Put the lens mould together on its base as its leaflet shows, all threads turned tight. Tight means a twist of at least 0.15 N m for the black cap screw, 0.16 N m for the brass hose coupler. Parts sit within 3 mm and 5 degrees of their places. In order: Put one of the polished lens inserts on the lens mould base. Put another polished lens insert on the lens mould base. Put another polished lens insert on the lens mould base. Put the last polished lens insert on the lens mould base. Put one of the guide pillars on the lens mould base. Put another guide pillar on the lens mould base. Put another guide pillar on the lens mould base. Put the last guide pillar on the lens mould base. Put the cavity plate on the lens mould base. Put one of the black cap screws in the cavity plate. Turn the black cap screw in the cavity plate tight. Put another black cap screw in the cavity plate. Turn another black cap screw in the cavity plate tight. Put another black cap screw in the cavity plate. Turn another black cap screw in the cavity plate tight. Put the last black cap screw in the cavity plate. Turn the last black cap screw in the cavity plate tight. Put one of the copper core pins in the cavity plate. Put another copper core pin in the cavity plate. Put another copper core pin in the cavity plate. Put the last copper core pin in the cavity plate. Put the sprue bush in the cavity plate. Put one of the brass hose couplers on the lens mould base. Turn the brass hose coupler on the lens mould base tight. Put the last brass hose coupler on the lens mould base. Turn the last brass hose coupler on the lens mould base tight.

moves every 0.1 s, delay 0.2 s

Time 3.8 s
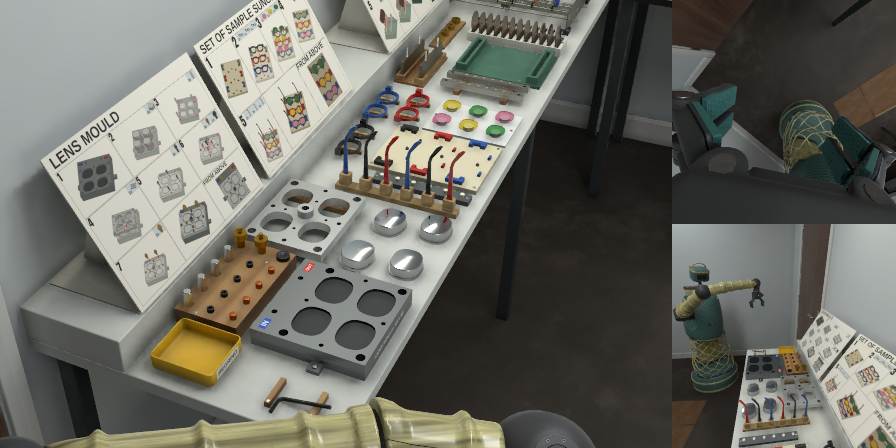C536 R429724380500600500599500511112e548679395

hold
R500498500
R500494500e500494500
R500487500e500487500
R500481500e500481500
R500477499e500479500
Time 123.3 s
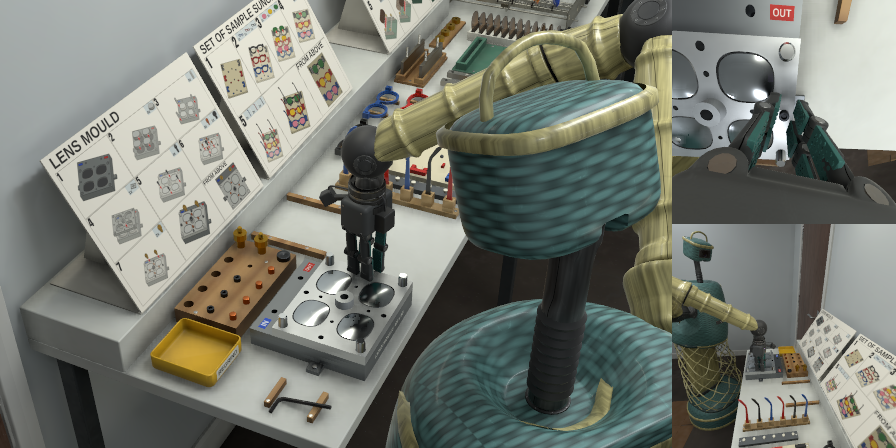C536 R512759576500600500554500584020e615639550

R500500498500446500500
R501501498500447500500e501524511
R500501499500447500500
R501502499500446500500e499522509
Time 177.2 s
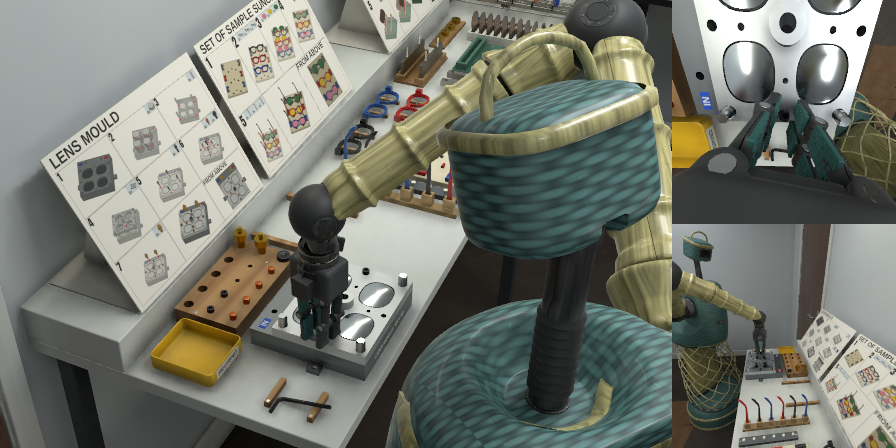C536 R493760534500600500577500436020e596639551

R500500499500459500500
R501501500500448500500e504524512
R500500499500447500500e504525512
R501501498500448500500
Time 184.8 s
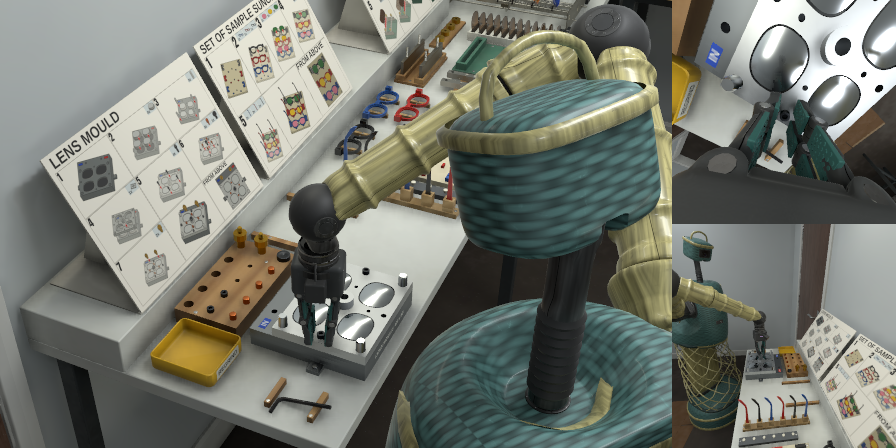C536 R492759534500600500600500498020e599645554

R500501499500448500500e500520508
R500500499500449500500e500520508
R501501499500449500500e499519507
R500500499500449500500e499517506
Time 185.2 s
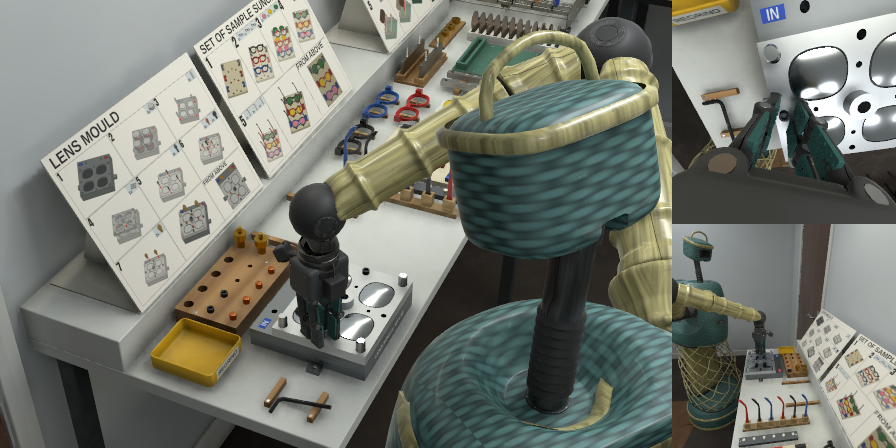C536 R493759534500600500573500569020e601651557

R500501498500449500500e498518506
R500501498500449500500e498517506
R500500499501449500500e498517506
R501501499501449500500
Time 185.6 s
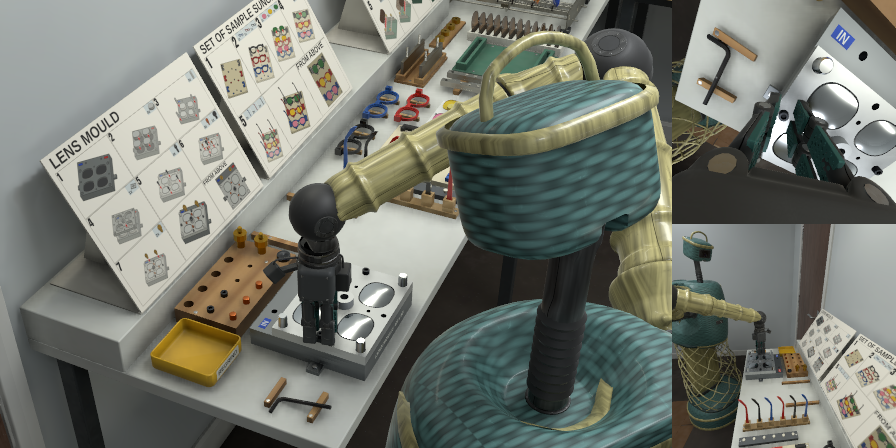C536 R493760534500600500505500600020e603657559

R500501499500448500500e499515505
R500500499500448500500e499517505
R500501499500449500500
R500501498500449500500e498514504
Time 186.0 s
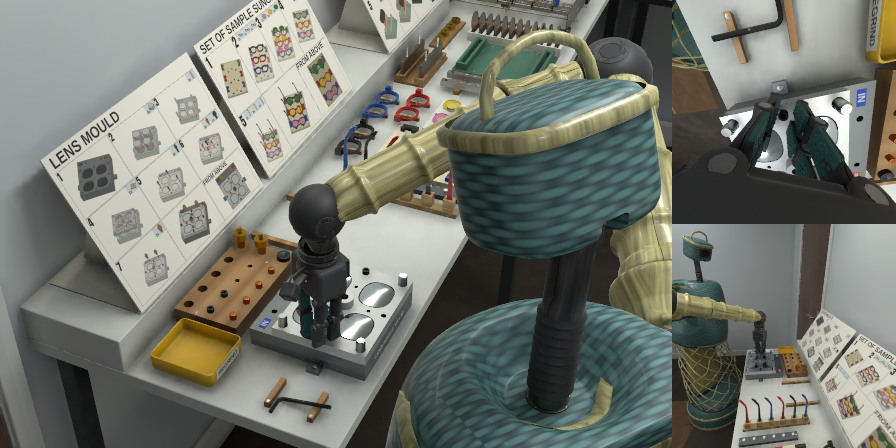C536 R492759534500600500434500575020e604661560

R500500499500449500500
R501501499500449500500e499515504
R500500499500449500500e499517505
R500501498500449500500
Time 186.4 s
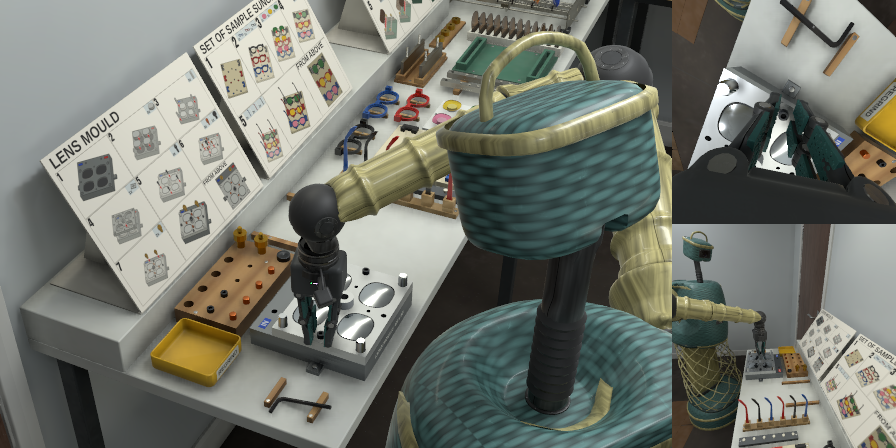C536 R493759534500600500400500509020e605664561

R500501499500449500500e497512503
R500500499500448500500
R501500499500448500500e498513503
R500500499500449500500
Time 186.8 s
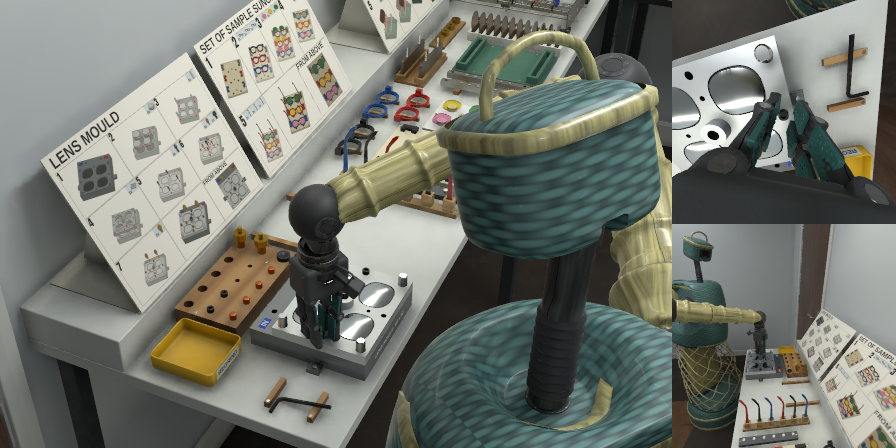C536 R492760534500600500422500437020e606668562

R500501499500454500500e496513503
R500500499500472500500
hold
hold
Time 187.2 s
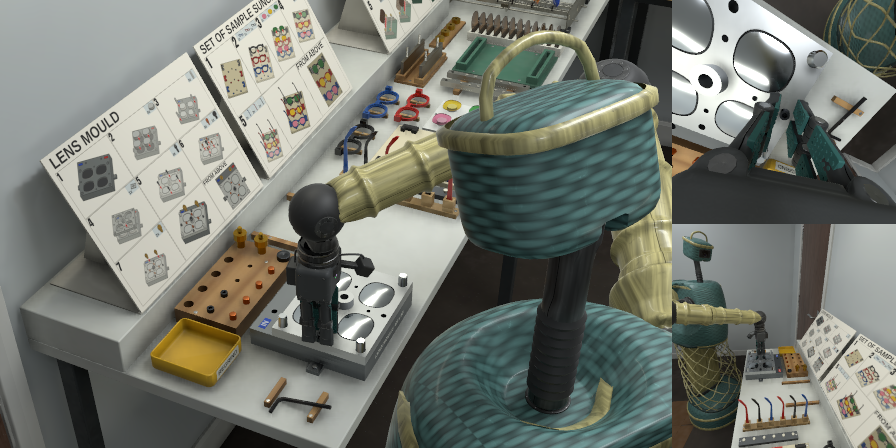C536 R492759534500600500481500402020e606671563

R500501499500500500480
hold
hold
hold
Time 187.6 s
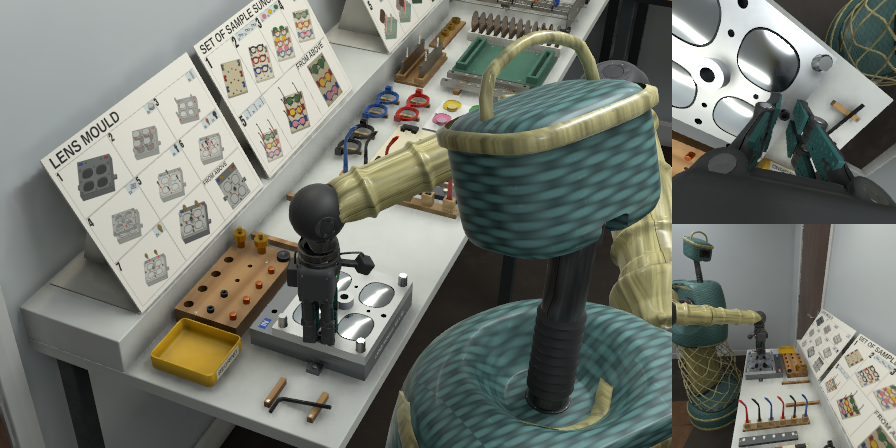C536 R493760534500600500484500401012e607671563

R500501499500505500500
R500501499500524500500e495503501
R500501499500542500500e493501500
R500501499501550500500e494499500
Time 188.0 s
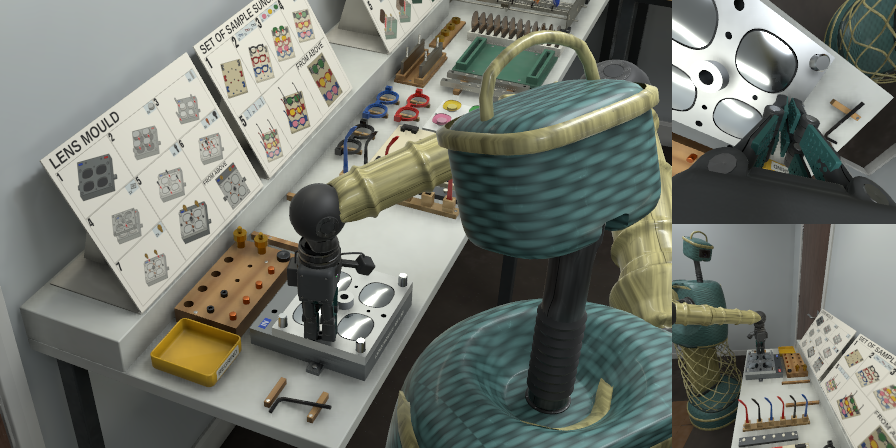C536 R493759534500600500477500403003e607671563

R500501499501551500500
R500501499500551500500e494498500
R500501499500551500500e493500500
R500501499500551500500e494500500
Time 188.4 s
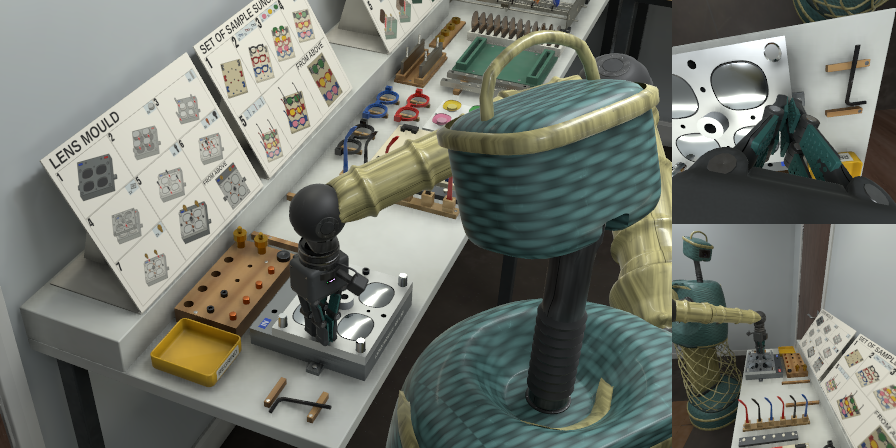C536 R493759534500600500418500443003e606668562

R500501499500551500500e494499500
R500501499500551500500e495498500
R500501499500551500500e494499500
R500501499500551500500
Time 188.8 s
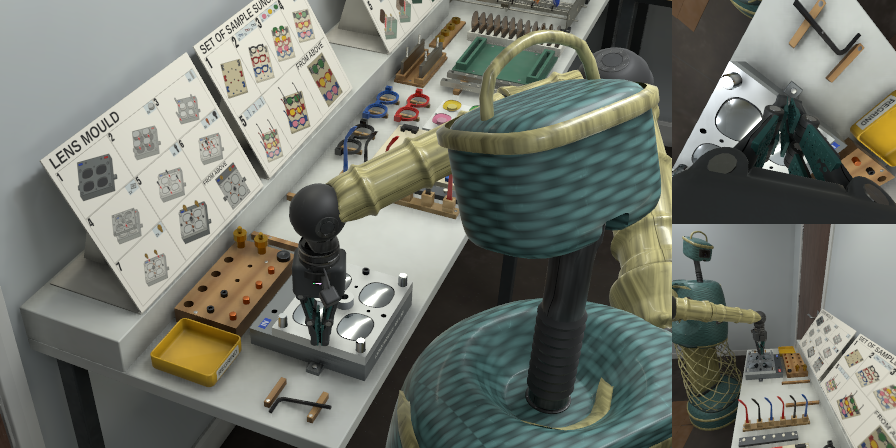C536 R493759534500600500401500516003e605665561

R500501499500551500500e492497499
R500501499501551500500e491498499
R500501499501551500500
R500501499500551500500e492497499
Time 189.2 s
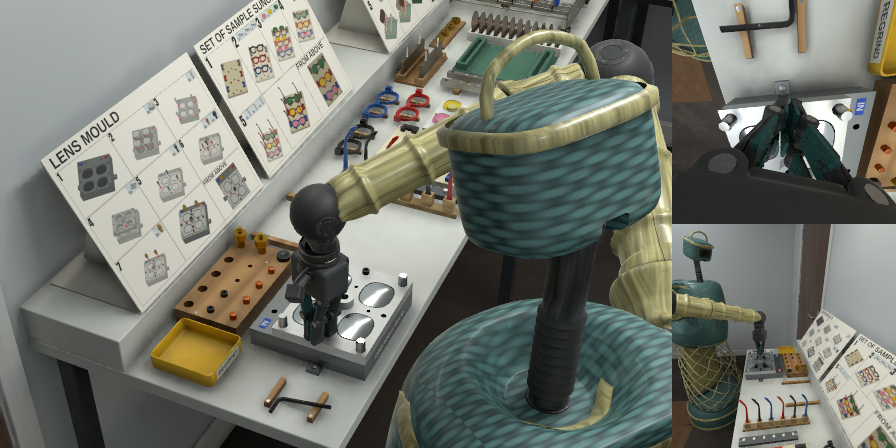C536 R493760534500600500440500580003e605662560

R500501499500551500500e493499500
R500501499500551500500
R500501499500551500500e492497499
R500501499500551500500
